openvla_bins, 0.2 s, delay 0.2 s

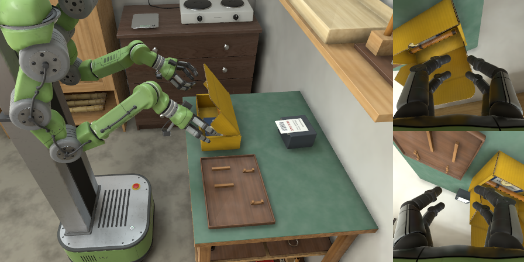R 34 4 1073, 76 48 44, -31 -34 89, 60, tips 18 -39 147, 18 38 147, -18 37 147, -18 -38 147. L -18 -218 1286, 84 37 39, 17 -87 46, 30, tips 18 23 146, 18 -23 146, -18 -23 146, -18 23 146. Base. Camera 894, 0 -73 -68

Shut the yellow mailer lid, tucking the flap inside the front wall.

149 125 123 94 87 112 233 128 119 128 128 137 128 128 137 128 128 119 128 128 121 111 162 136 155 59 128 128 128 128 128 128 128 128 128 128 128 128 128 128 128
